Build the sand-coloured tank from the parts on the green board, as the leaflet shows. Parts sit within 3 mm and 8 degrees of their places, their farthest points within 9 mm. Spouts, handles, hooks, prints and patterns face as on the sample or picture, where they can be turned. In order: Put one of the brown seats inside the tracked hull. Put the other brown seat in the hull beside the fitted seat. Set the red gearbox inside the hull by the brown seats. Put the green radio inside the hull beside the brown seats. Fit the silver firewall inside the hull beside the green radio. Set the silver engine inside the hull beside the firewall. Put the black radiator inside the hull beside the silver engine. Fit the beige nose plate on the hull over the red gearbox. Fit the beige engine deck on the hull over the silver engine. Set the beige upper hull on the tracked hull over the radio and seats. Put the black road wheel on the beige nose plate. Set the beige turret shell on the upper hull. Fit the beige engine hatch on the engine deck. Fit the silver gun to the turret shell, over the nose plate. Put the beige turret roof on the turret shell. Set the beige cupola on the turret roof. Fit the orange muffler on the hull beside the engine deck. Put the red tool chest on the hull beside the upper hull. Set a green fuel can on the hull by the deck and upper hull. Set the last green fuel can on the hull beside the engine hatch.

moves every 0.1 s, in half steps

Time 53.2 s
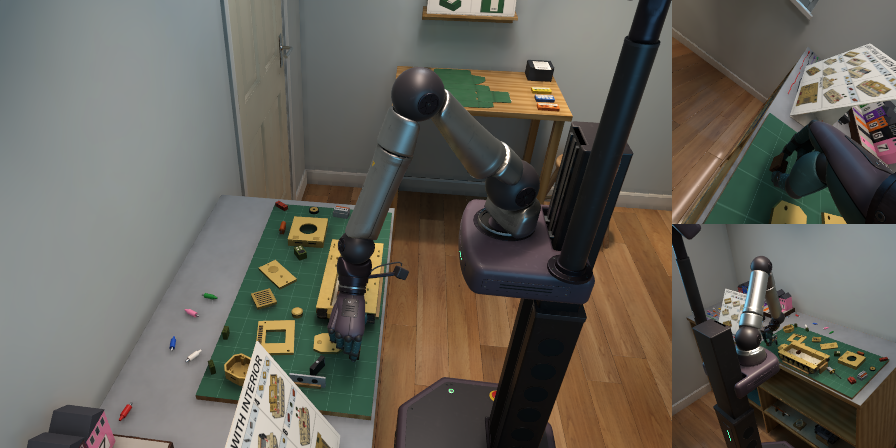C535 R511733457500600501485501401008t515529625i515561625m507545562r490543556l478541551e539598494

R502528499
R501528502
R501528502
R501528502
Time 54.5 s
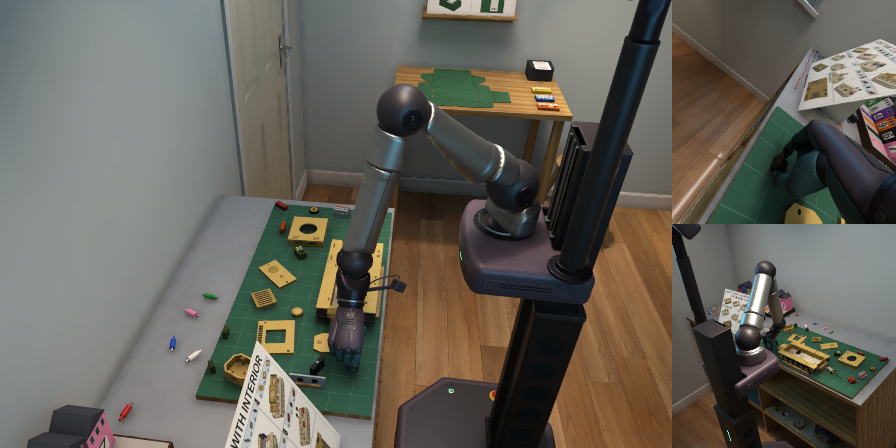C535 R511741457500600500487500401009t515529625i515562625m507545562r490543556l478541551e532605494

Rt500496500i500504500
Rt500496500i500504500
hold
Rt500496500i500503500
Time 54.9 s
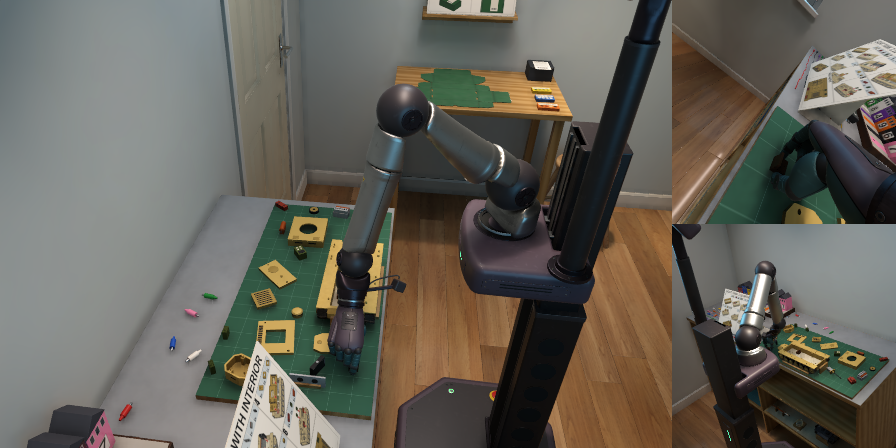C535 R511741457500600500487500401013t515527624i515565625m507545562r490543556l478541551e532605494

Rt500496500
R503492501t500496500i499503500
R503476501
R503460501500502500500t500499500m500499502r500499501l500499501
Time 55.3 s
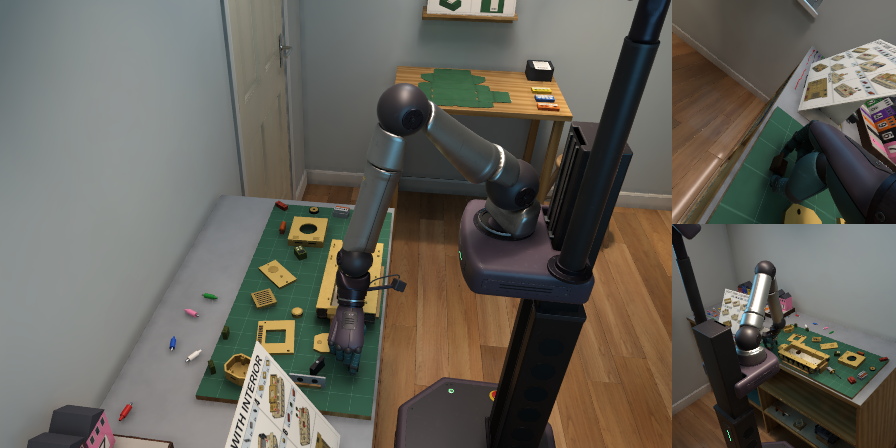C535 R511741457500600500487500401018t515523624i515567625m507545562r490543556l478541551e533604494

R501450502500508500500t500502500m500498506r500499502l500499504
R503454501500518500500t500499500i500503500m500498507r500498506l500499503
R503464501500530500500m499499507r500499504l501499506
R503476501500538500500r500499507l501499504
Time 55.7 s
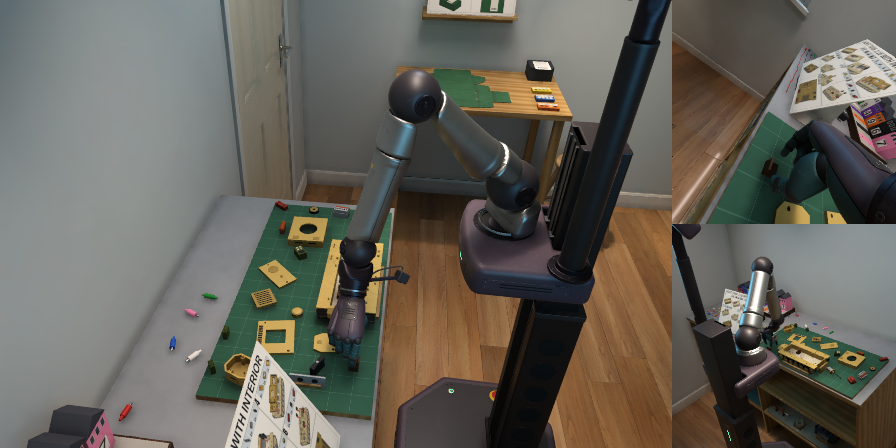C535 R511733457500600500478500402019t514523624i515570625m507543569r490541561l478540555e538598495

R501484502500544500500i500501500m499501504r500499505l501499504
R502488504500546500500m500500502
R502488504500546500500m500500502
R504490503500546500500m500500502r500500501l500500501
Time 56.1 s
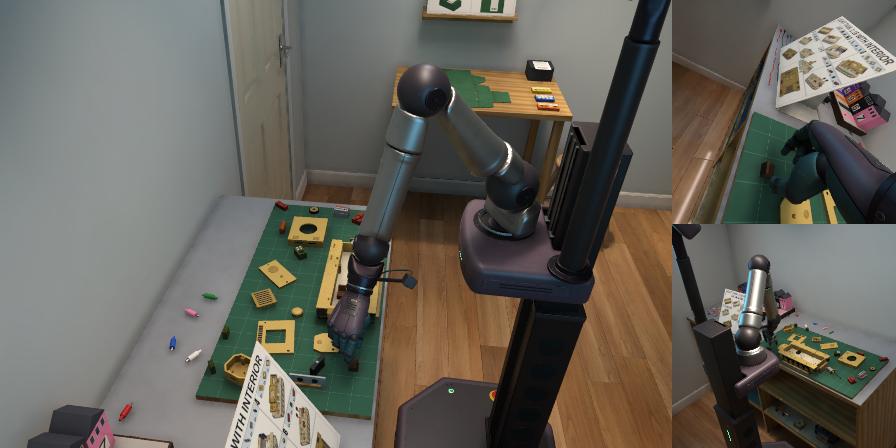C535 R511731457500600500454500411020t514522624i515571625m506543572r490540565l479539559e542595493

R502490504500546500500
R502490504501548502500
R503490505501548502500
R503492505501548502500
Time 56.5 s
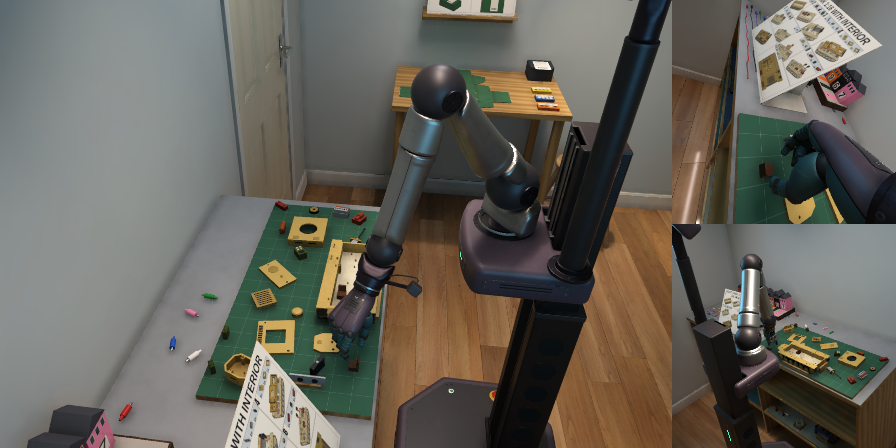C535 R511730457500600500432500426020t514522624i515571625m506543574r490540566l479539560e548593486

R503492505500548500500
R502494504500546500500
R502494504500546500500
R502496504501546502500
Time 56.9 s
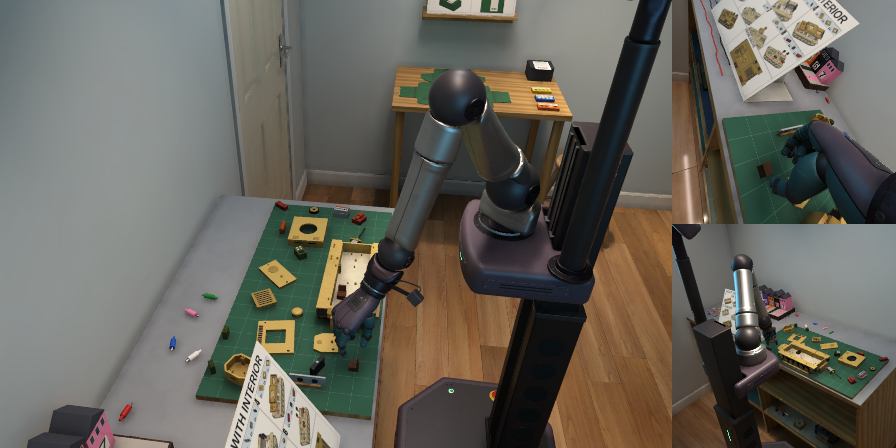C535 R511729458500600500417500444020t514522624i515571625m506543574r490540566l479539560e555592477

R503496505501548502500
R503498505501548502500
R503498505500548500500
R503500507500546500500
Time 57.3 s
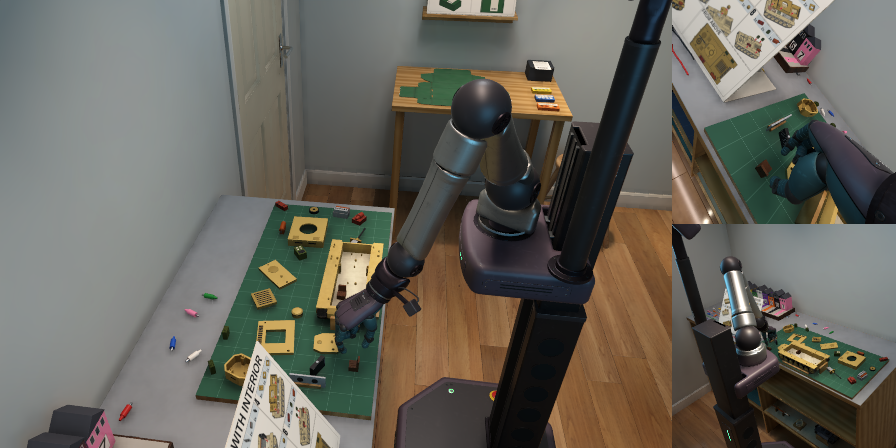C535 R511728458500600500404500472020t514522624i515571625m506543574r490540566l479539560e563593467

R502500510500546500500
R502502510501546502500
R502502508501546502500
R503506505501540502500
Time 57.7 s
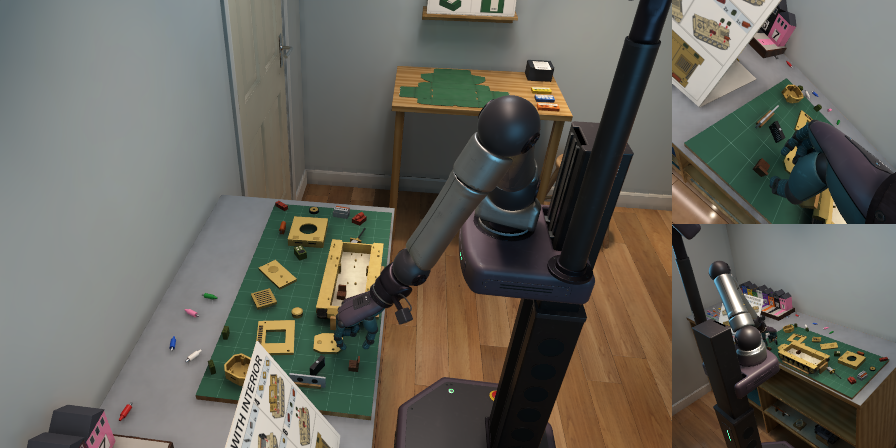C535 R511729460500600500400500495020t514522624i515571625m506543574r490540566l479539560e573597457

R502510504501532502500
R501512502500520500500
R501508502500510500500
R501504502
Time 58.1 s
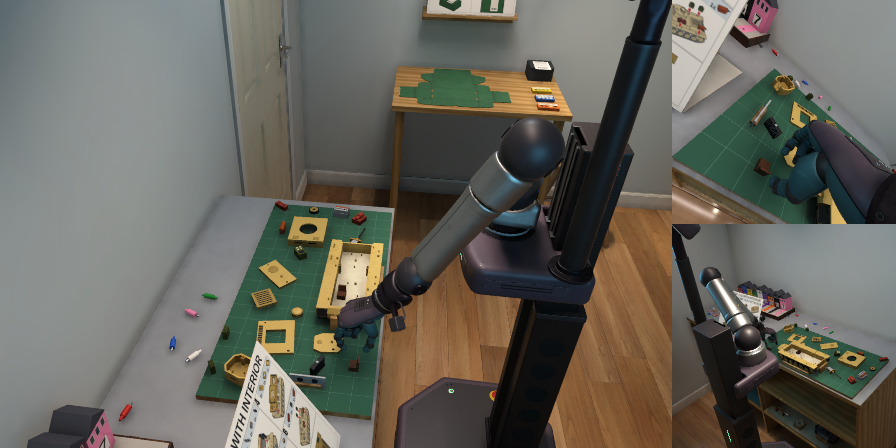C535 R511730460500600500401500512020t514522624i515571625m506543574r490540566l479539560e580602449

hold
hold
hold
R501510493
R499522485
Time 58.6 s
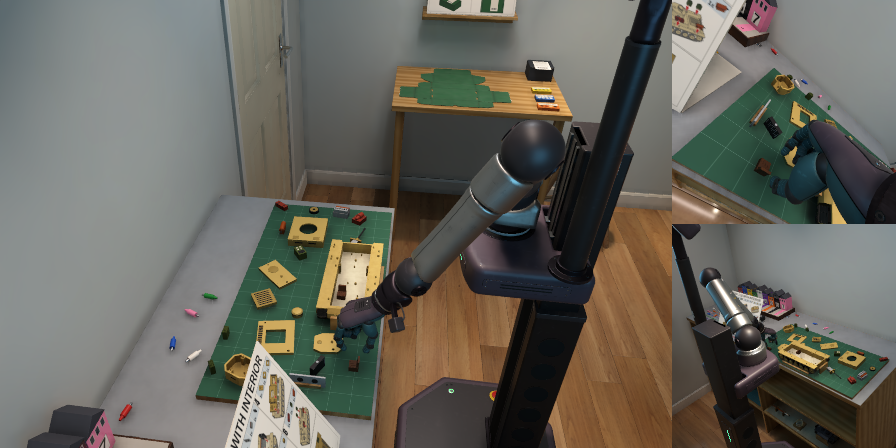C535 R511731460500600500401500513020t514522624i515571625m506543574r490540566l479539560e580603449

R499536485498498501500
R500544491
R501544497
R501538502500500500500
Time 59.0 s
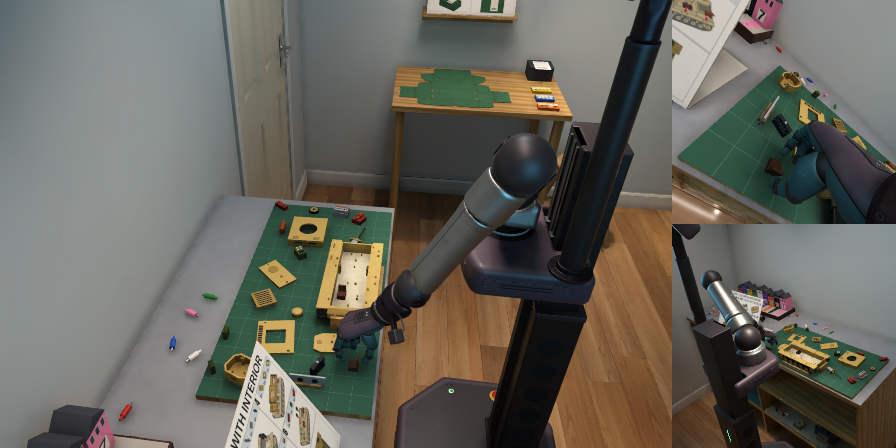C535 R511738457500600500401500512020t514522624i515571625m506543574r490540566l479539560e577608446

R503524501
hold
hold
Rt500505500i500495500
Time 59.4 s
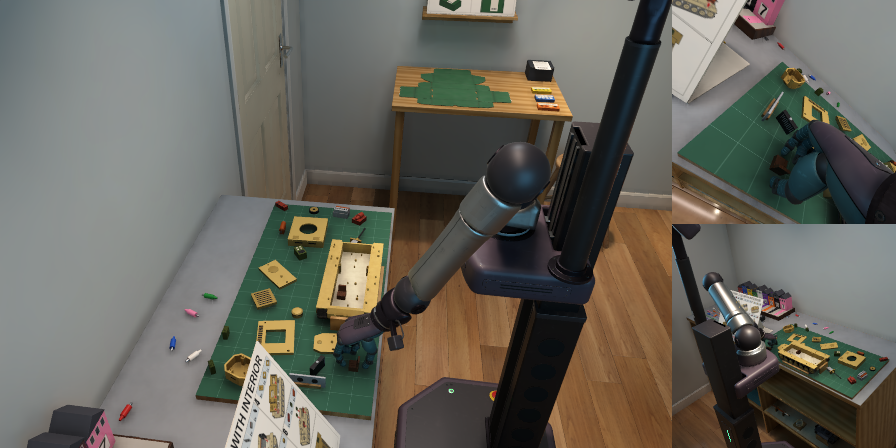C535 R511741457500600500401500512020t514522624i515571625m506543574r490540566l479539560e575610445

hold
hold
Rt500504500i500495500
Rt500504500i500495500
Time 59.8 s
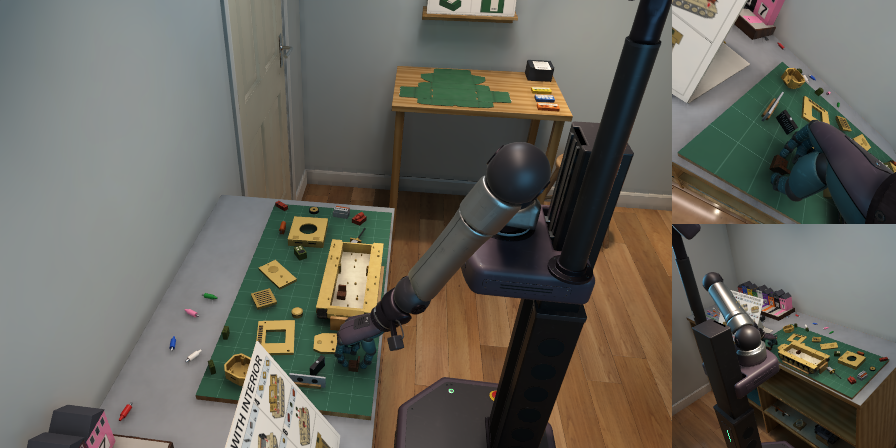C535 R511741457500600500401500512013t515527624i515567625m506543574r490540566l479539560e575610445

Rt500504500i500495500
Rt500504500i500495500
Rt501502499i501496499
Rt501508497i501491497m500500498r500500498l500500498
Rt502514496i503486495m500500497r500500497l501500497
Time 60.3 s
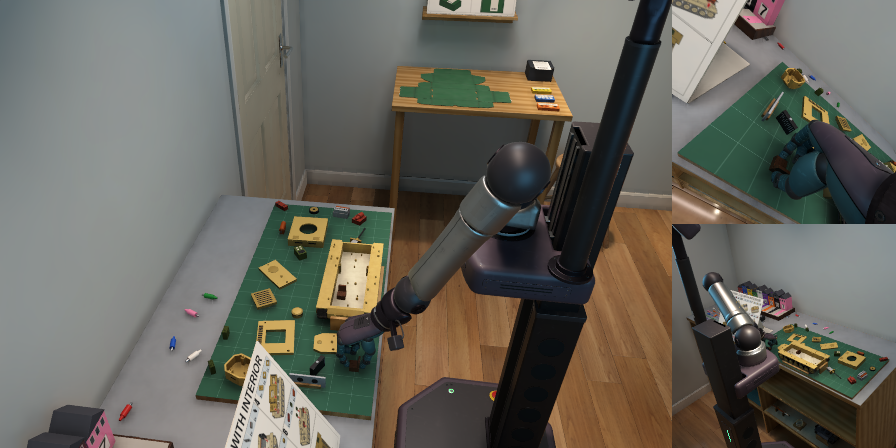C535 R511741457500600500401500512009t515529624i515562625m506543574r490540566l479539559e575610445

Rt501516495i502486495
Rm500500497r500500497l501501497
Rm500500497r500500497
Rt502515496m500500497l500500498
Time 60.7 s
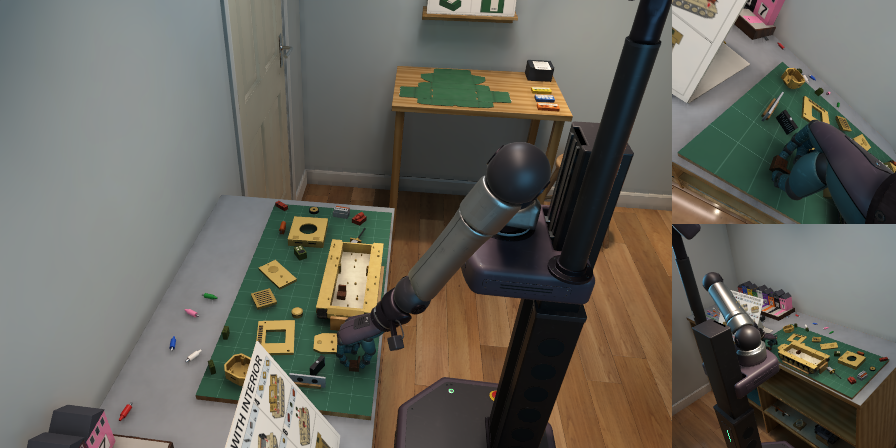C535 R511741457500600500401500512007t515530624i515562625m506544570r490540562l479540556e575610445

Rm500500497r500500497l500500498
hold
Rm500500497r500501497l500501498
R501490502
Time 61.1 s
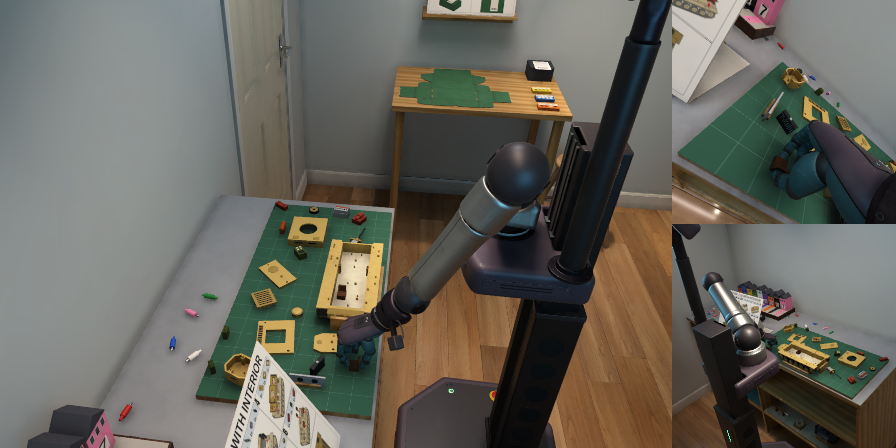C535 R511741457500600500401500512007t515530624i515562625m506544566r490541558l479540553e575610445

R502472504500496500500i502486495m500500497r500501498l500501498
R501454506500488500500
R502442513500474500500
R502442519500464500500m500501498r499501499l500501499e462426582
